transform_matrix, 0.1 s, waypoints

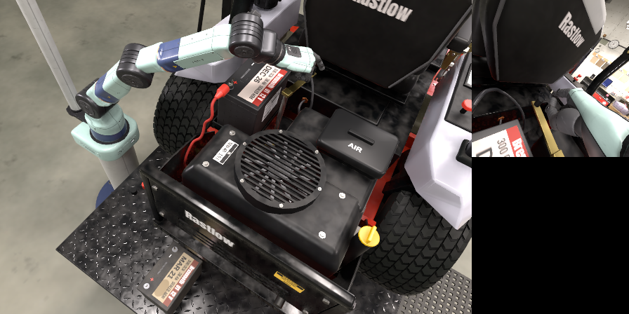R 692 208 1325, 20 28 -94, 73 59 33, 0, tips 33 78 94, 29 110 122, 5 40 64, -9 38 58, -22 37 54. Camera 859 -480 1929, -23 50 -83, 84 54 9
matrix: -0.651 0.733 0.196 0.692 0.754 0.594 0.280 0.208 0.089 0.330 -0.940 1.325; gripper: 0.000; thumb: 0.033 0.078 0.094; index: 0.029 0.110 0.122; middle: 0.005 0.040 0.064; ring: -0.009 0.038 0.058; little: -0.022 0.037 0.054

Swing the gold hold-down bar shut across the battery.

matrix: -0.652 0.735 0.189 0.678 0.754 0.598 0.272 0.213 0.086 0.320 -0.944 1.310; thumb: 0.033 0.079 0.094; ring: -0.010 0.038 0.059; little: -0.021 0.038 0.055
